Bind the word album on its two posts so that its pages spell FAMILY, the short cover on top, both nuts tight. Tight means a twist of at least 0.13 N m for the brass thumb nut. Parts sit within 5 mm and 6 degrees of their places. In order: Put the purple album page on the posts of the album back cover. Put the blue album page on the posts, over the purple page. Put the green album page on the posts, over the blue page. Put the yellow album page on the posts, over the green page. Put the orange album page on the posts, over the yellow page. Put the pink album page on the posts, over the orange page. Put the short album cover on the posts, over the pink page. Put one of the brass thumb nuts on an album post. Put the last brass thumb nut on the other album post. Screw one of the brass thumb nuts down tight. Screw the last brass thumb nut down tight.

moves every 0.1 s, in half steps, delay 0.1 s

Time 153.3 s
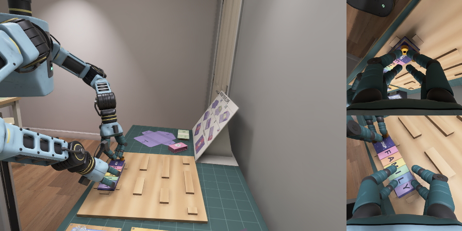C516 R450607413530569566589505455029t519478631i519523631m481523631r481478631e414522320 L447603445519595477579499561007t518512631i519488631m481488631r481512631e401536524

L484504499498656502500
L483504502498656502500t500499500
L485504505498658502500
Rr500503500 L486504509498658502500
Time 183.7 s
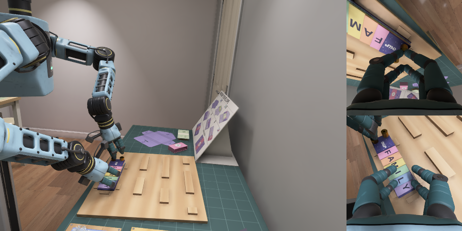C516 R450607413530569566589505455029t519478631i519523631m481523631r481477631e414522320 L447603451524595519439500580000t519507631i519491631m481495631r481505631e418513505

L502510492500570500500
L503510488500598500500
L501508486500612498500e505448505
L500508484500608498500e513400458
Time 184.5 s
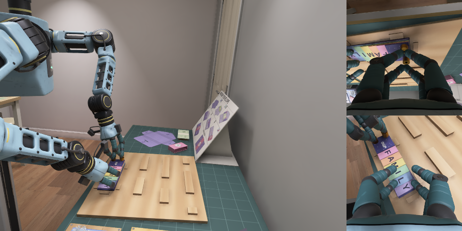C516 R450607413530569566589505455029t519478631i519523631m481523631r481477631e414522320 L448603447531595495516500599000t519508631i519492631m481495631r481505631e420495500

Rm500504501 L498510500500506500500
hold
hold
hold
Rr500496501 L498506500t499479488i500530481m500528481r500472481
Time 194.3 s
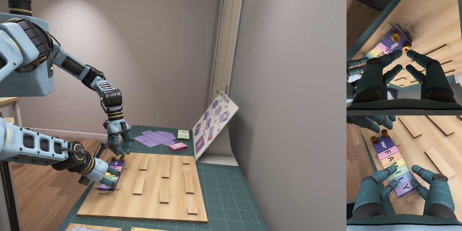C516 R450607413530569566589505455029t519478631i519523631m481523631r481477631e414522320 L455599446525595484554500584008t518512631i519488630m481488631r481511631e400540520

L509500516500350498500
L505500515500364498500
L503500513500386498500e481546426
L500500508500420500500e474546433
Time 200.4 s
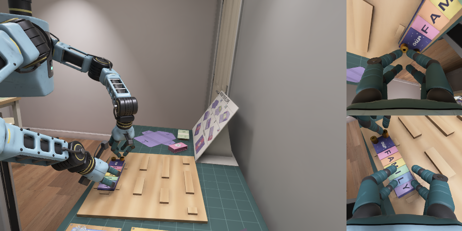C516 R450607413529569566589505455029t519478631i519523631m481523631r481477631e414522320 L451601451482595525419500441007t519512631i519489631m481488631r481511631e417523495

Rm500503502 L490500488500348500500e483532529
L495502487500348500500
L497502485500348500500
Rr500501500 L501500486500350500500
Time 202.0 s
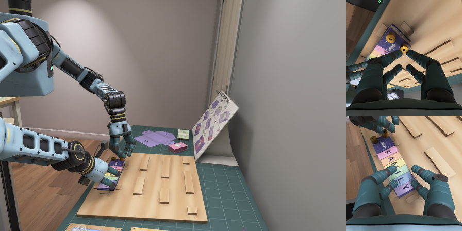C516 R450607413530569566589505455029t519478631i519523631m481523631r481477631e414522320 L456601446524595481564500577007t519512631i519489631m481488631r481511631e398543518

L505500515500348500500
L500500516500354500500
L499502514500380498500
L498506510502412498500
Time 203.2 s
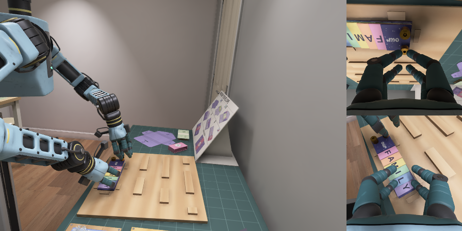C516 R450607413530569566589505455029t519478631i519523631m481523631r481478631e414522320 L457603448531595498507500600007t519512631i519489631m481488631r481511631e395550509

L492506488500656502500i500499501
L490506490498658502500
Rm500502501 L487508493498656502500
L485508495498658500500t500499501
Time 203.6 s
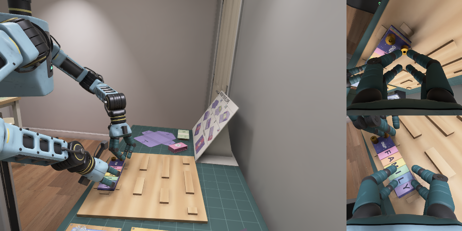C516 R450607413530569566589505455029t519478631i519523631m481523631r481478631e414522320 L455603445518596476581500559008t519512631i519488631m481488631r481511631e398543518

Rr500499500 L484506499498658500500
L484506500498658502500
L483506504498656502500i500501500
Rm500502502 L484506507498656502500i500502500
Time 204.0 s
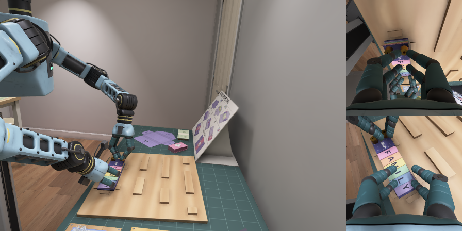C516 R450607413530569566589505455029t519478631i519523631m481523631r481477631e414522320 L452603445493596472597500476009t519512632i519486632m481488631r481511631e404537516

Rr500500501 L485506511498656502500
L487506513497658503500i500503499
L490506516499658504500t500499500
L494506517499658504500i500504499
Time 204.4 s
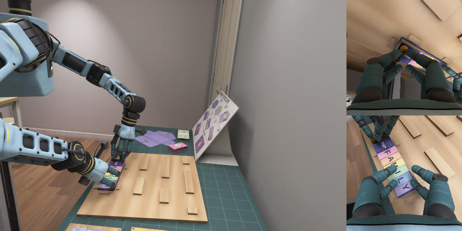C516 R450607413530569566589505455029t519478631i519523631m481522631r481477631e414522320 L450603446473596487545500411009t519512632i519486632m481488631r481511631e411532507

Rr500501500 L498506518500656502500t500499499i500504499
L502506519500656502500i500505499
Rm500503501 L506506518500656502500
L509504516502658502500i500506498
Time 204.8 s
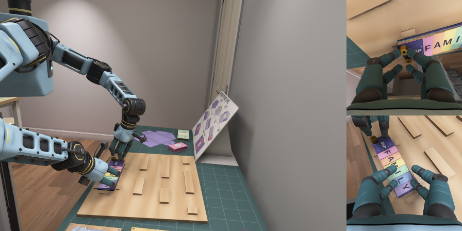C516 R450607413530569566589505455029t519478631i519523631m481522631r481477631e414522320 L450603450473595512461500408010t519513631i519486632m481488631r481511631e415528497

L512504513502658502500t500497499
L514504509502658502500i500506498
L515506505502658502500
L516506503502656502500i500506498
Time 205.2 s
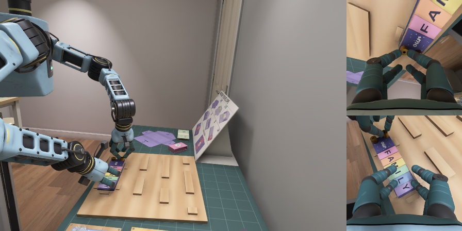C516 R450607413530569566589505455029t519478631i519523631m481523631r481477631e414522320 L452603452492595529404501471009t519513631i519487631m481488631r481511631e417523495

L516506500502656502500e505470532
L515506497502650502500i500506498
L511506496502624500500t500496499
L507506497500590500500i500506498
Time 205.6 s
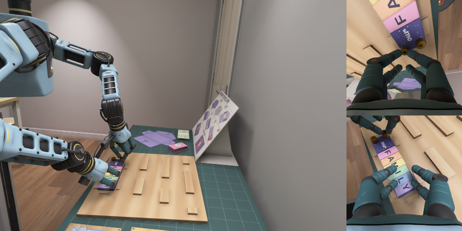C516 R450607413530569566589505455029t519478631i519523631m481523631r481477631e414522320 L455603451516595526415500552009t518513631i519488631m481488631r481511631e418518499

L504506499500552500500t500497499m500504499r500497499
Lt500494498i500509497m500508497r500492497
L502506502t500495498
Li500508497
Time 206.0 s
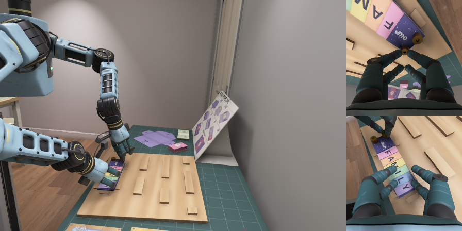C516 R450607413530569566589505455029t519478631i519523631m481523631r481477631e414522320 L456603451524595520434500575007t518512631i519489631m481493630r481507629e418515502

Li500508497
Lt500495499i500508497m500505498r500495498
L499502504t500495499i500508497
L499492504500496500500i500506498
L499488504500480500500t500498499i500505498m500503498r500497498
Rm500503501 L497486505500456500500t500499500i500503499m500501500r500499500
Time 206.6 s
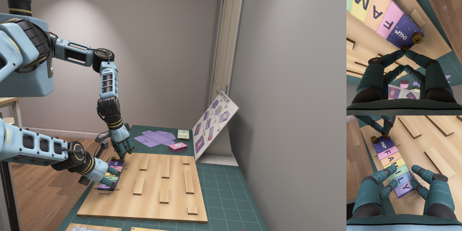C516 R450607413530569566589505455029t519478631i519523631m481523631r481477631e414522320 L456603451523595520434500575001t518509630i519492630m481494629r481506629e418515502

L492490507500424500500t500501500i500501499m500499500r500500501
L488496508500390500500t500503502i500495502m500495502r500505502
Rr500501500 L487500505500366500500t500503501
L483500502500352500500
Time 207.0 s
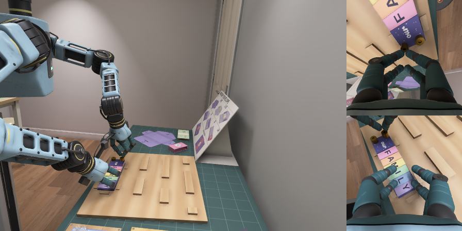C516 R450607413530569566589505455029t519478631i519523631m481523631r481477631e414522320 L455601452512595528408500539003t518511631i519492630m481491630r481509630e418516500

L482500500500348500500
L482500498500348502500
L483500494500348502500
L486500491502348500500e485536503
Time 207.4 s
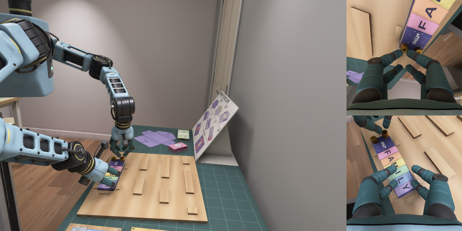C516 R450607413530569566589505455029t519478631i519523631m481523631r481477631e414522320 L452601452487595527410500457007t518512631i519489631m481489631r481511631e418522495

L488500489502346500500e486532515
L492502488502346500500
L495502487500346500500
L499502485500346500500
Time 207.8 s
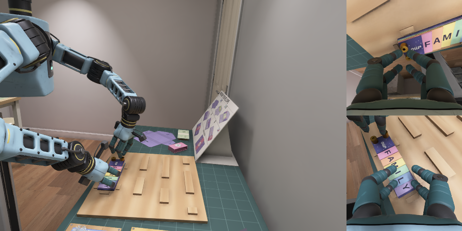C516 R450607413530569566589505455029t519478631i519523631m481523631r481477631e414522320 L449601449470595508475500403007t518512631i519489631m481489631r481511631e415527497

L501500484500346500500
L505500485500346500500
L509500488500346500500
L512500490500346500500
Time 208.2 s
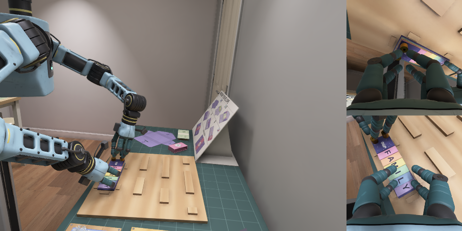C516 R450607413530569566589505455029t519478631i519523631m481523631r481477631e414522320 L450601446475595483557500418007t518512631i519489631m481489631r481511631e412531507

L514500493498346500500e458530560
L515498495498346500500
L515498499498346502500
L516498503498346500500
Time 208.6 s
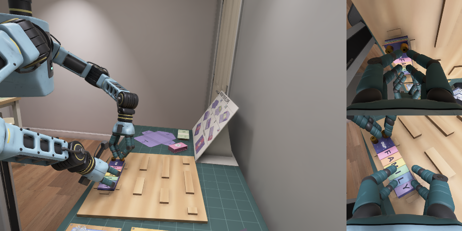C516 R450607413530569566589505455029t519478631i519523631m481523631r481477631e414522320 L453601444498595470600499490007t518512631i519489631m481489631r481511631e406535516

L513500505498346500500
Rr500501501 L512500509498346500500
L512500511498346500500
L509500514498346500500
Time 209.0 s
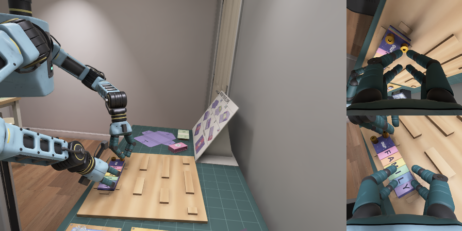C516 R450607413530569566589505455029t519478631i519523631m481523631r481478631e414522320 L456601446521595478573500569007t518512631i519489631m481489631r481511631e400540519

L507500514500346498500
L503500515500346498500
L501502515500364498500
Rm500502501 L497504512500394500500
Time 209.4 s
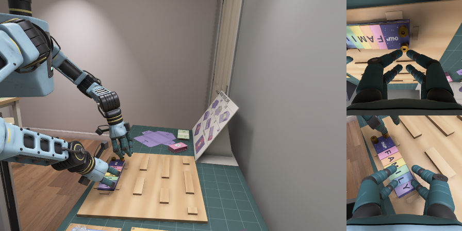C516 R450607413529569566589505455029t519478631i519523631m481523631r481478631e414522320 L457601448530595498506500600007t518512631i519489631m481489631r481511631e398547512

L496508507500430500500
L497514505
L500516502502498500500
L500512498502534500500
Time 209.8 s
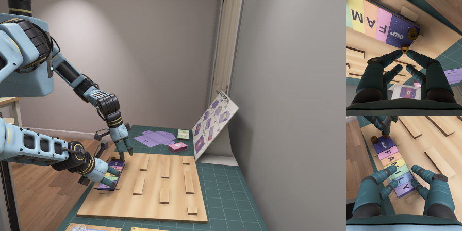C516 R450607413529569566589505455029t519478631i519523631m481523631r481478631e414522320 L457603450528595513458500591007t518512631i519489631m481489631r481511631e397551505

L499508494500574500500
L500508490500612500500
Rm500501501 L499506487500638500500
Rr500500499 L497506487500650500500i500499501
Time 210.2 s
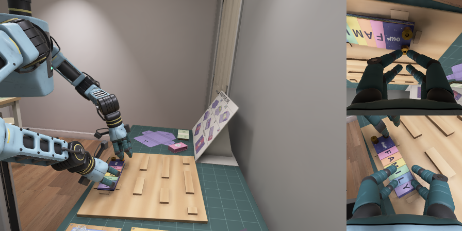C516 R450607413529569566589505455029t519478631i519523631m481523631r481478631e414522320 L457603448531595501498500600007t518512631i519489631m481489631r481511631e397549509

L493506486500654500500t501499501
L490506490498656500500
L488506491498658500500
Rr500500501 L485506493498658502500
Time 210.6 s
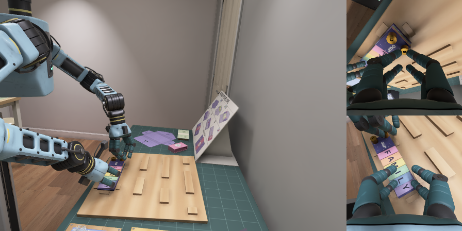C516 R450607413530569566589505455029t519478631i519523631m481523631r481477631e414523320 L456603445521595478574499568008t519512631i519488632m481489631r481511631e399543518

L484506497498656502500
L484506499498656502500
L483506502498656502500i500501499
L484506507498658502500i500502499
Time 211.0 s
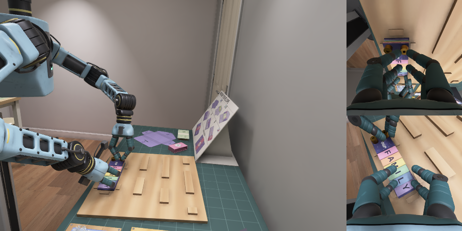C516 R450607413530569566589505455029t519478631i519523631m481523631r481477631e414523320 L453603444496596471599500488008t519511631i519487632m481489631r481511631e404536517

L485506511498658502500
L487506513498658502500i500503499
L490506516498656502500t499500500
Rm500502502 L492506517500656502500
